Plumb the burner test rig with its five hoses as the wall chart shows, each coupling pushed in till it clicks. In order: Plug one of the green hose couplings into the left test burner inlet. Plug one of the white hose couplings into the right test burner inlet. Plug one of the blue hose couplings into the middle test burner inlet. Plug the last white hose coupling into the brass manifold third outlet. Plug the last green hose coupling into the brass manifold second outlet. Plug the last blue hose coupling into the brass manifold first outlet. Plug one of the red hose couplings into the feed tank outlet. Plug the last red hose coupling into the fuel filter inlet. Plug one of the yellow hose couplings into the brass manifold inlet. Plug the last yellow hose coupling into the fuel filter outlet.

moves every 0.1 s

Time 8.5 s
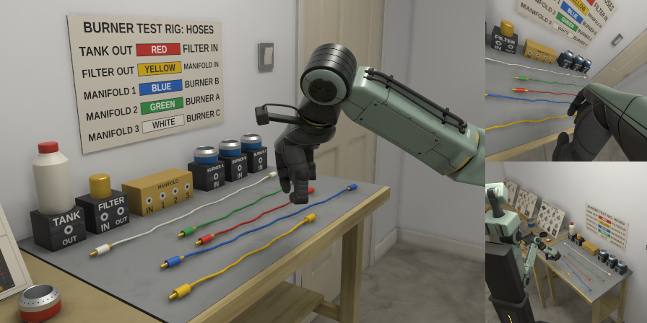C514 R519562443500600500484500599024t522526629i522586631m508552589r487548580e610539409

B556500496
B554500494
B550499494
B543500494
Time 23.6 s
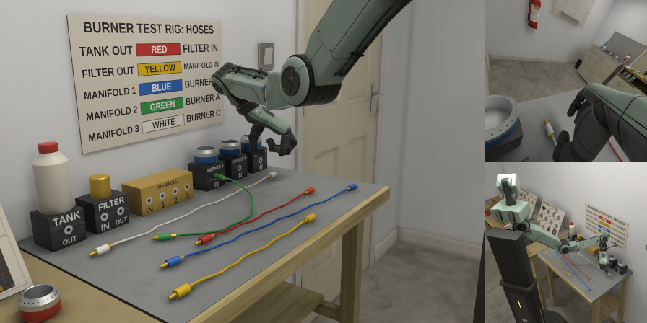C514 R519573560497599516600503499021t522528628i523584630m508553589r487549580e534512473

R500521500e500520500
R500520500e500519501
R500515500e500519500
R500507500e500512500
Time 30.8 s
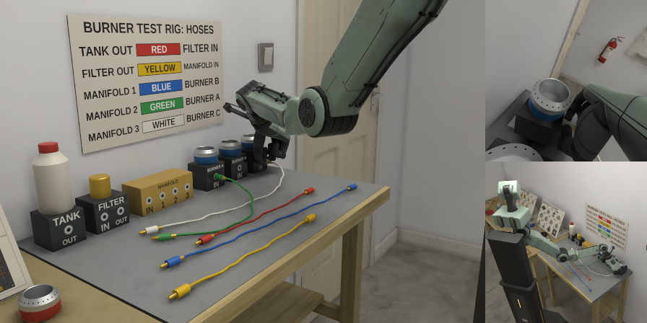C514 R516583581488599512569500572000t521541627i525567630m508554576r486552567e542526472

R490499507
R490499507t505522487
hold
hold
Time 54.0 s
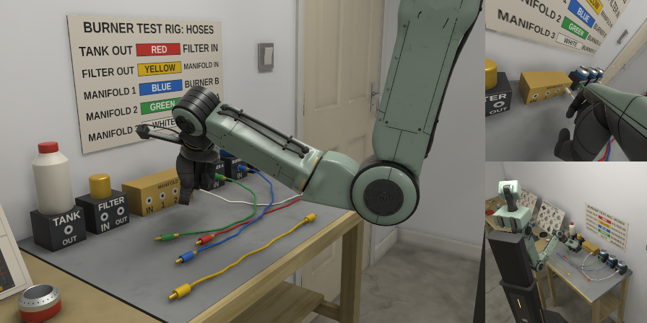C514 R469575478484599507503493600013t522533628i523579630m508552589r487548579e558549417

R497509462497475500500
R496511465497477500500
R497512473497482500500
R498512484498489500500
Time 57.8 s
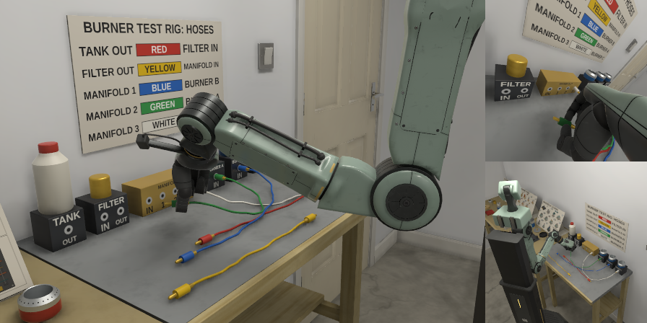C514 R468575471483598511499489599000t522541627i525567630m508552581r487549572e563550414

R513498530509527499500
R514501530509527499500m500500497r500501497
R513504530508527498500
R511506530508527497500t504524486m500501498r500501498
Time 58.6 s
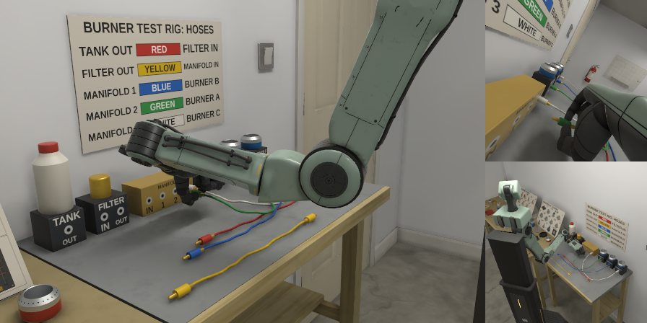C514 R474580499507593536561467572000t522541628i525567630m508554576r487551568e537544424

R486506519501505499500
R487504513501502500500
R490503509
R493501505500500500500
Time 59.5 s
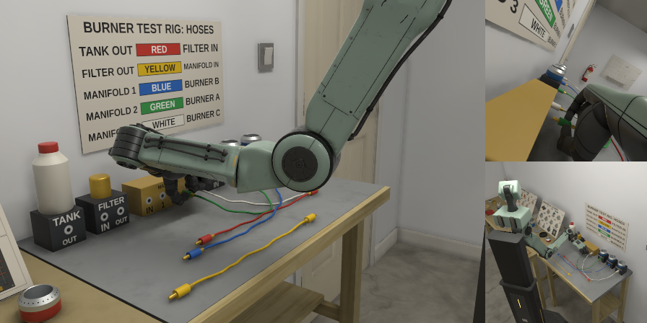C514 R468582505509593537563466570000t522541628i525567630m508554576r487551568e527539429

hold
R498500501500501500500
R496501503500502500500
R494501505500503500500
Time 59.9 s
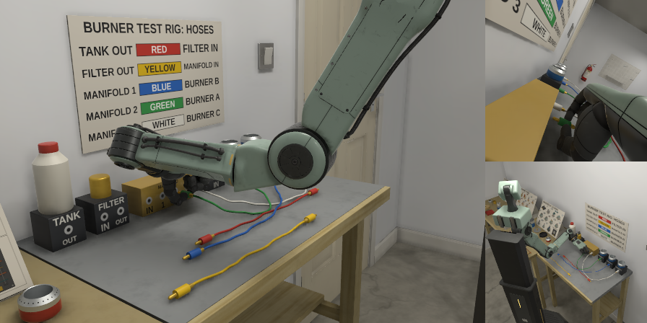C514 R467582506510593537565466568000t522541628i525567630m508554576r487551568e525538430

R493500505500504500500
R493500505
R494500505500501500500
R496500504
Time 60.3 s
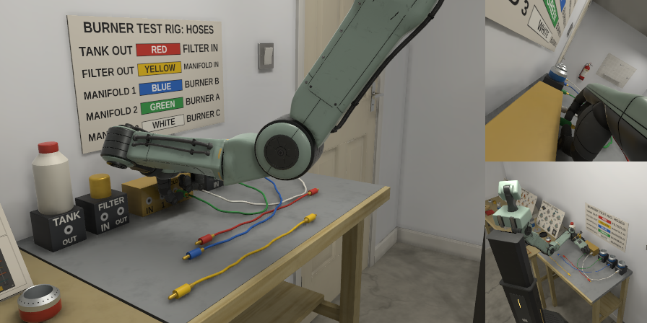C514 R464582508511592537567466566000t522542627i525567630m508554576r487551568e520535432

R496500503
hold
hold
hold
R497500502
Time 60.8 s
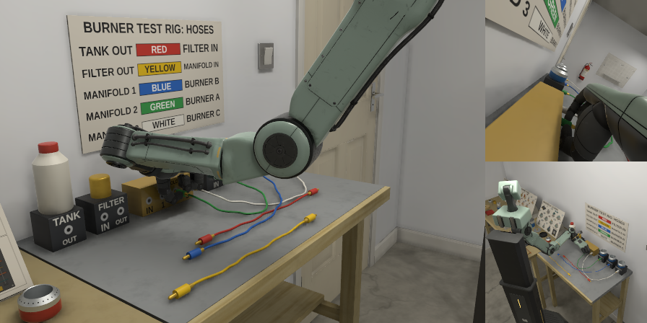C514 R464583508511592537567466566000t521542627i525567630m508554576r487551568e519534432

R495500503
R494500504
R494500504
R493499504
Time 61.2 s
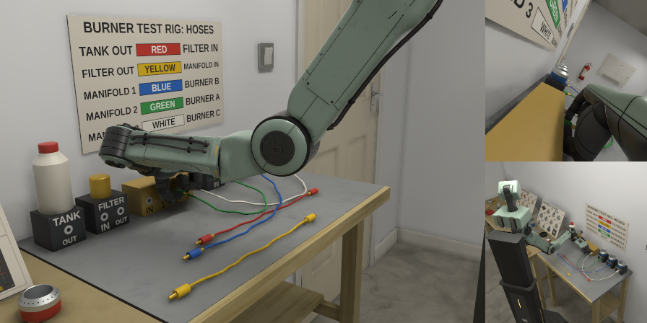C514 R463583509511592537567466566000t521542627i525568630m508554576r487551568e518533433

R492499505
R491500505
R490500506
R490500506
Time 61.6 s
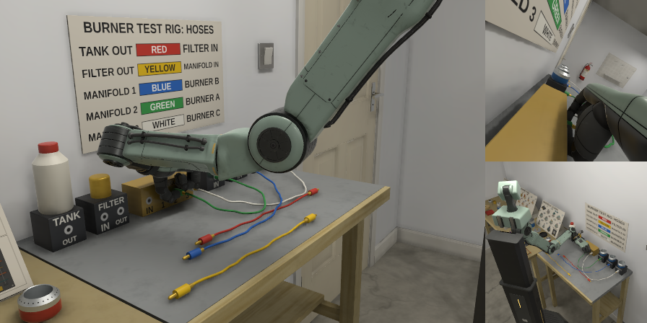C514 R461582510511592537567466566000t520542627i525568630m508554576r487551568e517532434

hold
R493500504
hold
hold
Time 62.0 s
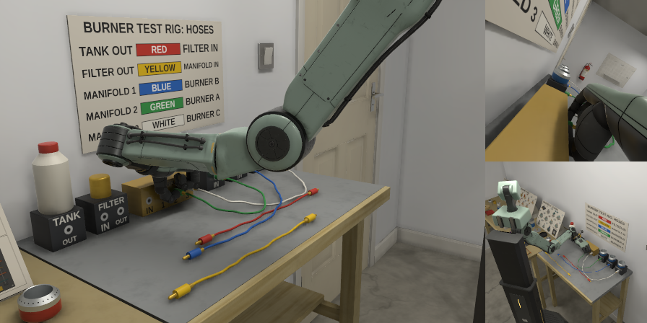C514 R461582510511592537568466566000t519542627i525568630m508554576r487551568e516532434

R496500502t504513493i503486492
R499500500t500501500i500498500
R499500499t500499500i500500501
R499500499i500501500
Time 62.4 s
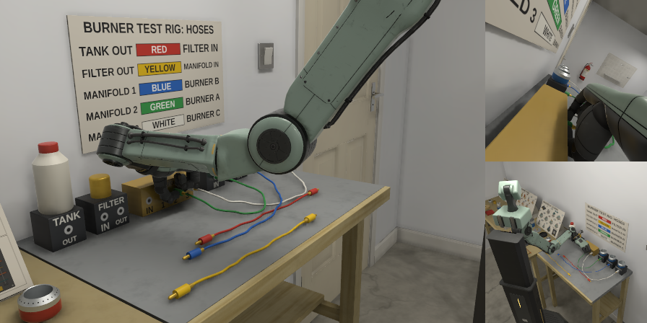C514 R461582509510592537567466566002t519540628i524569632m508554576r487551568e517533433

R502494494t500500499
R506488489t500499500i500500499
R509485483499495500500t500496500i500503499
R510485478499491501500t502492501i499509500m500499506r500498505
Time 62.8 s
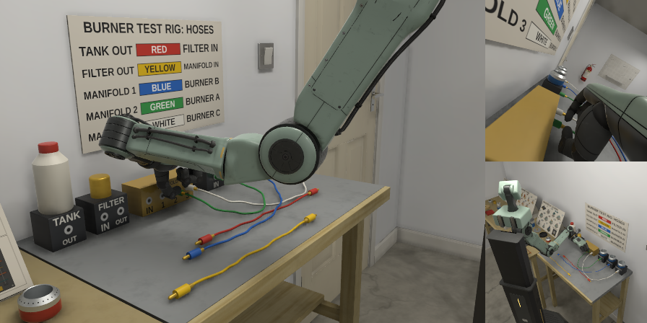C514 R464577504508593536564467570005t519538627i524571630m508554576r487551568e522536430

R511486476499489502500t503492501i499510500m500499507r500497508
R511491476498484502500t502495501m500500507r500498509
R510495475497479502500t501499501m499500507r500499507
R509498474496477502500m499499506
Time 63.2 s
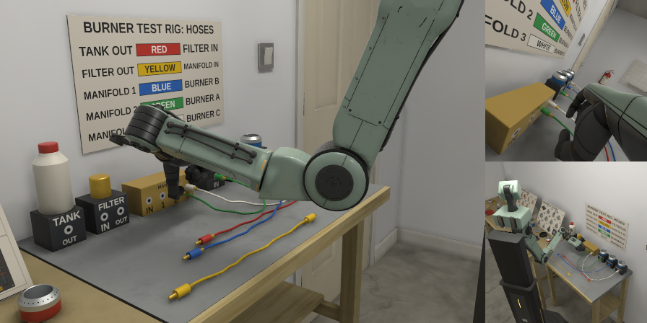C514 R468573493496594533544472585015t521532629i523580631m508553586r487548578e539545422

R509499474496475502500t501500500m500499505r500500503
R509500474496474502500
R508501475495474502500
R508502475495474502500
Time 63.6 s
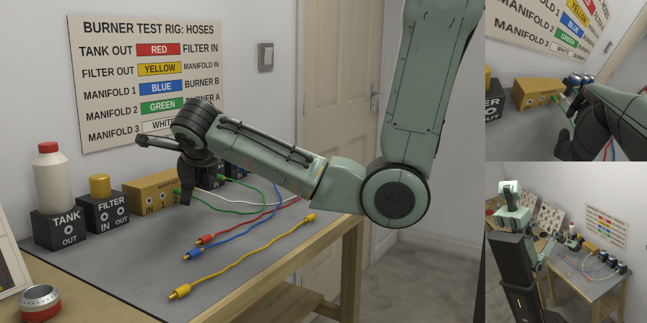C514 R471573480482596522508480598015t522532629i523580631m508552589r487549580e559550416

R508503475495474501500
R507503475495474500500
R507503475494474500500
R507503475494474500500
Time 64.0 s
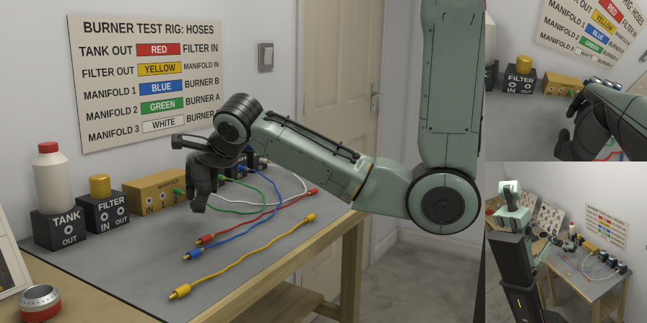C514 R474575468477597505468487594015t522532629i523580631m508552589r487549580e575550411

R507504475494474499500
R507505475495474499500
R506505475495474498500
R506505475495474498500
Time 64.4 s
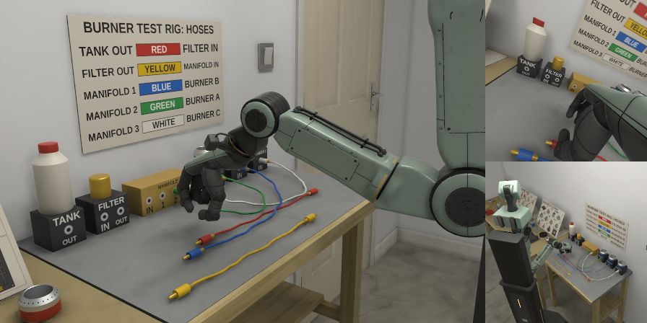C514 R477576456481598490434495575015t522532629i523580631m508552589r487549580e584549406

R506506475495475497500
R505508477496477497500
R505509480496479497500
R504510486497485497500
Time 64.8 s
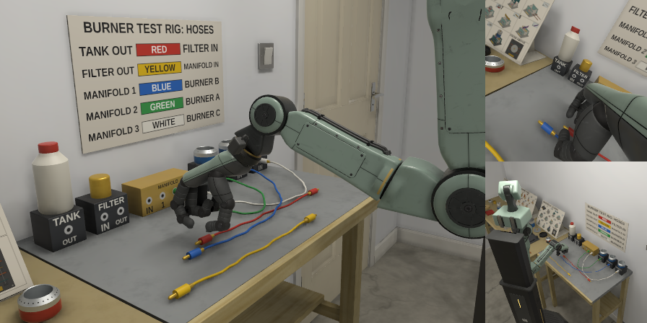C514 R479579446490598481413501549015t522532629i523580631m508552589r487549580e584549404

R502510492498491498500
R501508496
R500503499499499500500
hold
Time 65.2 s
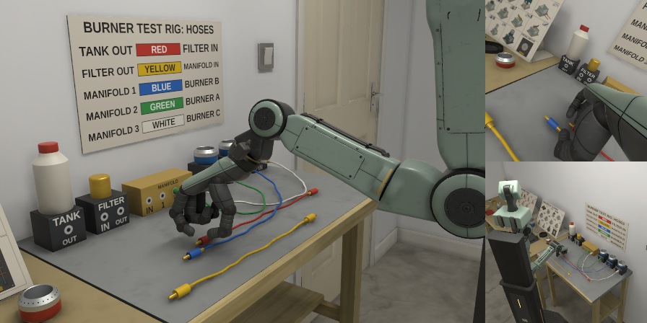C514 R480582445492597479410502544015t522532629i523580631m508552589r487549580e584549404

hold
R498502496
R495504491
R494510488
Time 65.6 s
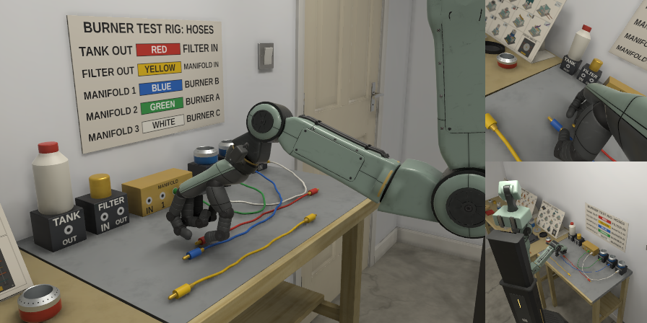C514 R478583442492597479410503544015t522532629i523580631m508552589r487549580e584549404

R495515489
R498514493
R499510498500500500500
R500507500
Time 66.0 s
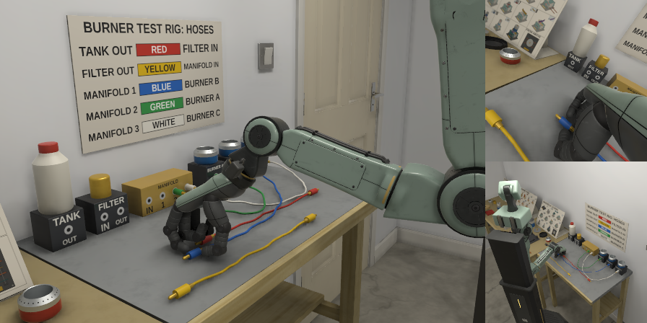C514 R477589440493597478410503544015t522532629i523580631m508552589r487549580e586549404

R500504501
hold
Ri500501500
hold
Ri499501500
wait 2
Rt500503500i500497500
Rt500505500i501496500
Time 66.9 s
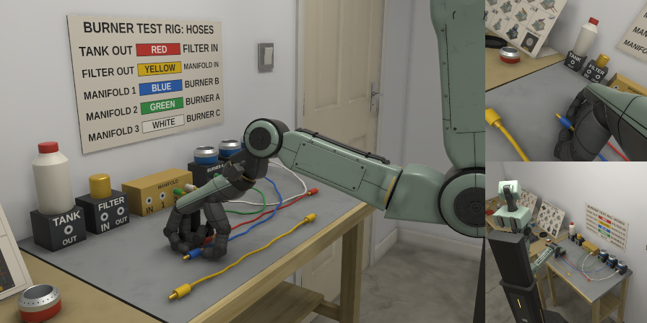C514 R477589440492597479410503544014t522533629i523580630m508552589r487549580e586549404

R500500500500501500500i501495500
Ri501496500
Ri500496500
R500500500500501500500t500501500i500496500
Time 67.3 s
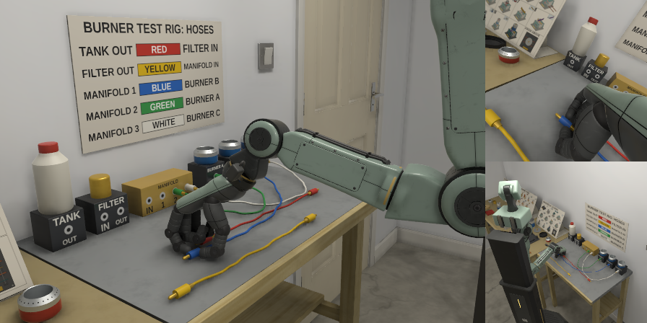C514 R477589440492597479411503545007t522537629i524575630m508552589r487549580e586549404

Rt500502500i500496500
Rt500503500i501496500
R500500500500501500500t500503500i501496500
R500498500t500503498i500496498r500500499
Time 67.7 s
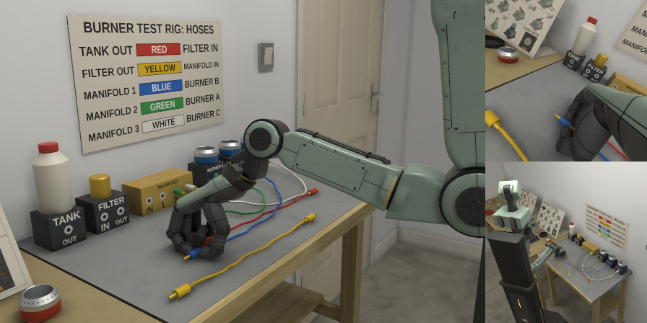C514 R477589440492597479411503546003t522539629i525571631m508552589r487549580e587549404

R500490500t501512493i502488493m500500497r500500497
R499481501500502500500t503521488i504481487m500500496r500500496
R499474508501510502500t504523487i505479486
R499473516502518503500t504524487i504478487m500500496r500500497
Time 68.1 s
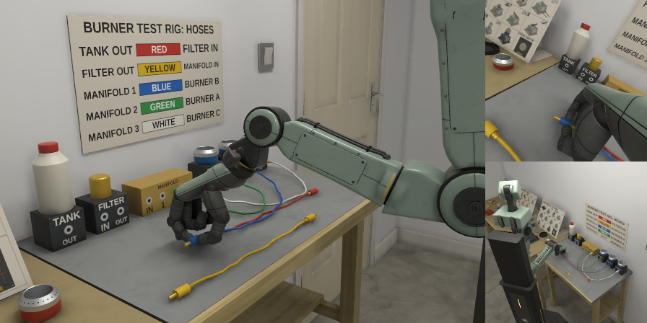C514 R477582442489597480415501552000t521541627i525568628m508553586r487549576e586549405

R499480520503523504500m500500496r500500497
R498488523504526504500m500500496r500500497
R498494523504528504500i504479486m500500496r500501497
R498496523505528503500t506523487m500500496r500501497
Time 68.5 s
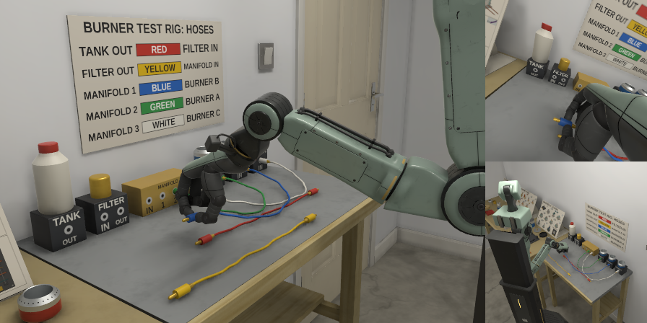C514 R476576452477597491441494581000t520542627i526568629m508553581r487549573e587549406

R498497523506528503500
R498498524506528503500t507523487m500501497r500501497
R498500523506527502500
R497502523506528501500
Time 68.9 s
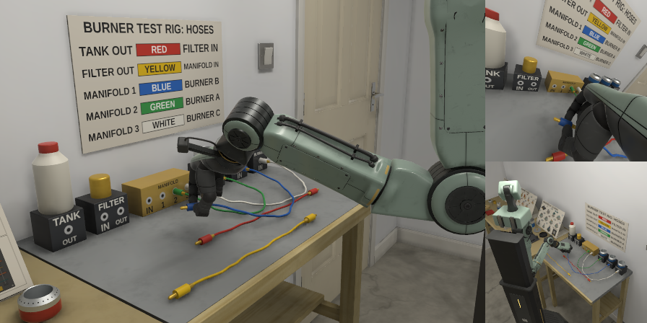C514 R475574463473596509480485597000t520542627i525568629m508553577r487550569e581550410

R496503523506528500500m500501499r500501498
R496503523506528499500
R496504524506528498500
R496505525506528498500
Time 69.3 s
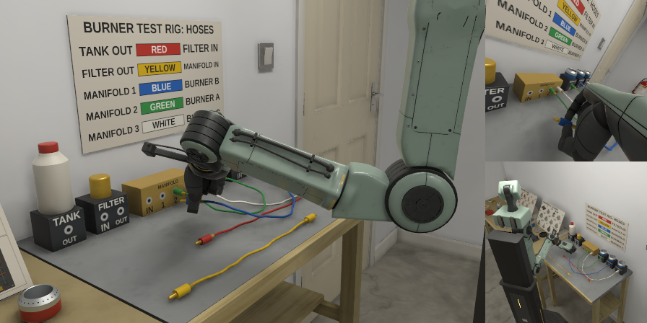C514 R474576474481594528522476595000t520542627i525568629m508554576r487551567e565550413

R494506525506527498500
R490507527505526497500
R486508527504522497500
R482508526503518497500
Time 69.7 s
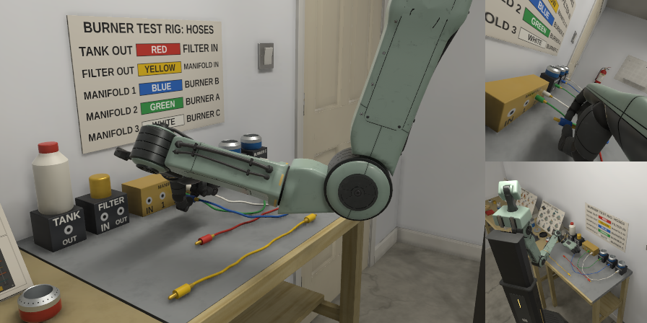C514 R470579486497592540554469578000t520542627i525568629m508554576r487551567e543546419

R483506523502512498500
R484504518501506499500
R487504512500503500500
R490503508500501500500
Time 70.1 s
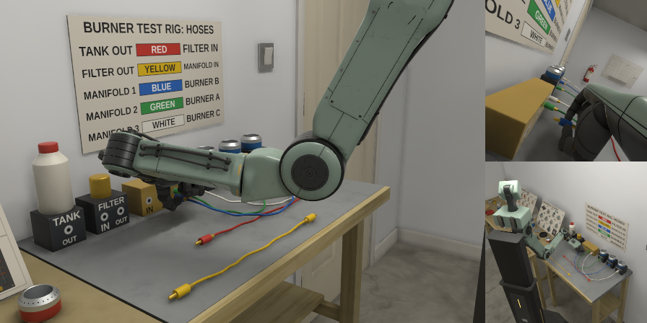C514 R464581495504591542563466569000t520542627i525568629m508554576r487551567e528540424

R493502505
R495501503t508523487
hold
hold
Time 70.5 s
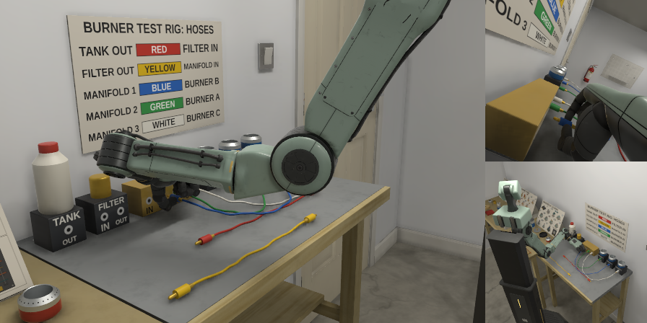C514 R461582496504591542563465569000t521542627i525568629m508554576r487551567e526539425

hold
R498501502499501500500
R495502504
R493501505499501499500
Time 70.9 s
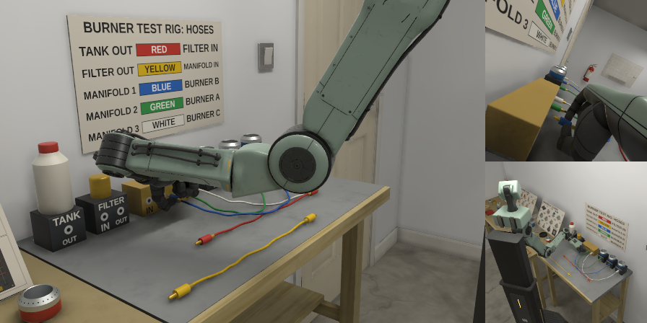C514 R461582497504591541564466569000t522542627i525568629m508554576r487551567e524538426

R492501506499502499500
R492501506
R493500505
R495499503
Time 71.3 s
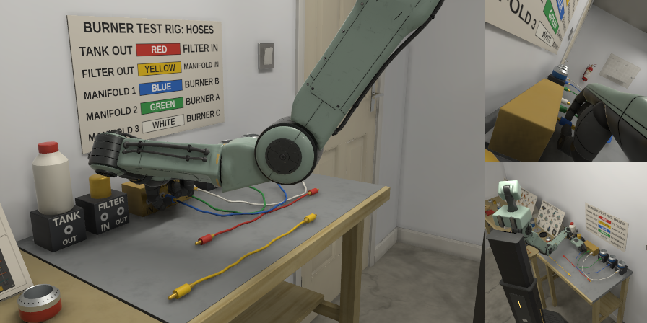C514 R458583499507591540565466568000t522542627i525568629m508554576r487551567e520535428

R494499504
hold
hold
R497500501
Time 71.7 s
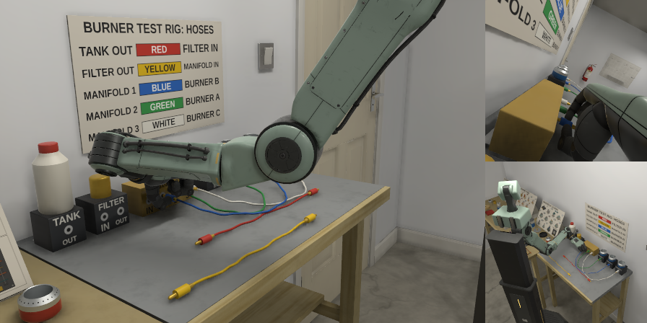C514 R458583499506591540565466568000t521542627i525568629m508554576r487551567e519535428

R500500499
R504500496
R509499493499499500500
R510499493
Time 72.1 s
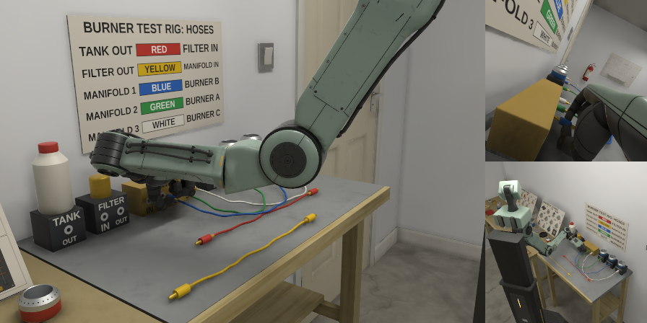C514 R460583498505592539564467569000t522542627i525568629m508554576r487551567e523537427

R507498495500499499500
hold
hold
hold
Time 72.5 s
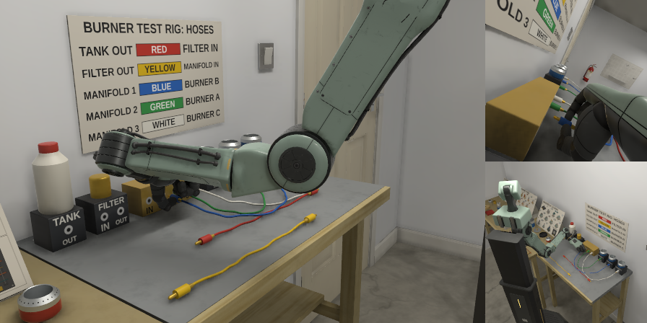C514 R461582497506592539563466569000t522542627i525568629m508554576r487551567e524538426

hold
R498500501
R496501502500499500500
R494501504500498500500
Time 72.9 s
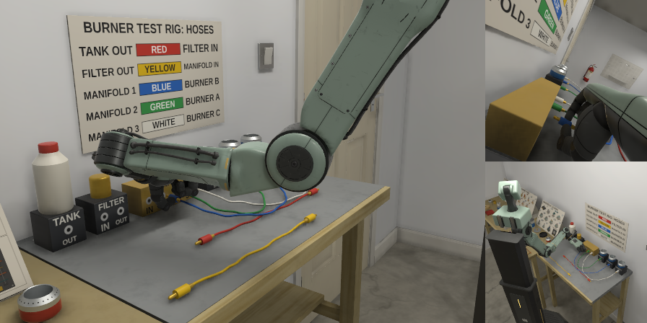C514 R460582497506592540563466570000t522542627i525568629m508554576r487551567e524538426

R493501505500498499500
R492500505
R493500504
R495499503
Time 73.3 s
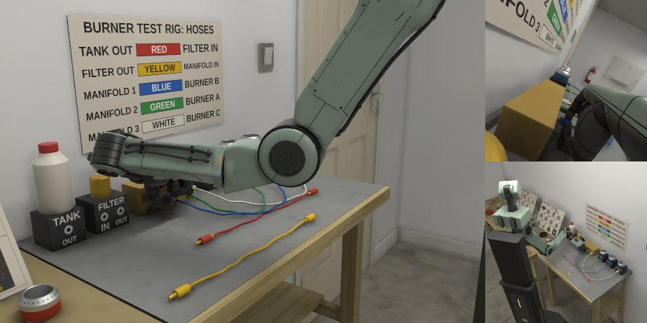C514 R457583499506592540562465571000t522542627i525568629m508554576r487551567e521536427

R497499503
hold
hold
hold
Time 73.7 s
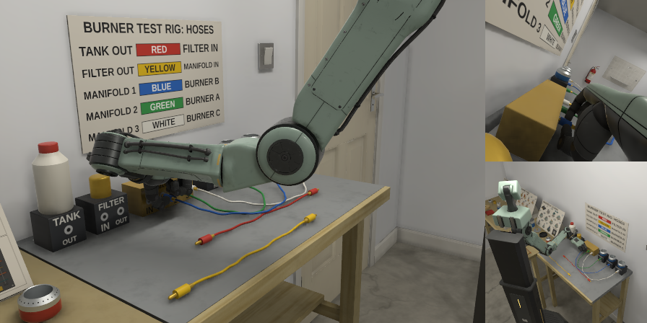C514 R457583500506592540562465571000t522542627i525568629m508554576r487551567e520536428

R496500502500501501500
R495500503500502501500
R494499504501503501500
R494499504501504501500
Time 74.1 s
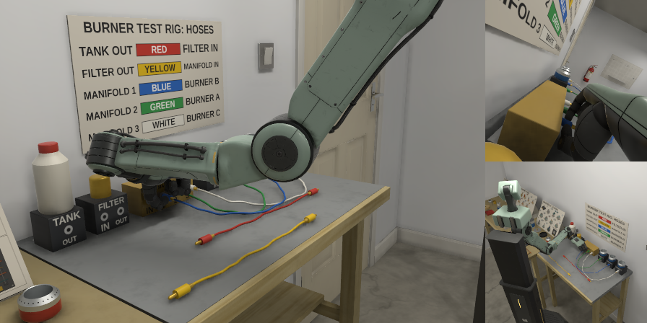C514 R456583500506591540564465568000t521542627i525568629m508554576r487551567e518534428

R493499505
R492499506500501501500
R491499506t509523488
R491500507t506523487
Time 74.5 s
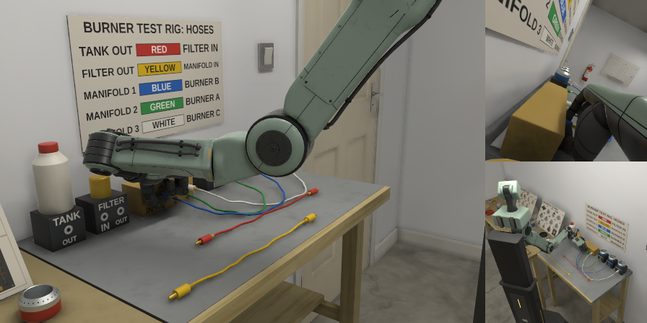C514 R455583501506591541566466567000t520542627i525568629m508554576r487551567e516532429

R493500505
hold
hold
R497499502t503512495i502488494
